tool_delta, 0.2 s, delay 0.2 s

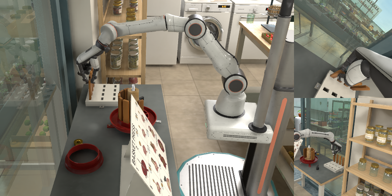R -289 728 1468, 4 100 1, -100 4 -4, 0, tips 21 49 177, 23 79 179, 9 62 105, -14 57 94, -31 55 84. Base. Camera 870, 1 49 87, 100 -2 0

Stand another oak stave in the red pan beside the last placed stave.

R499500482t501510497i501491496m500500492r500500493l501502494
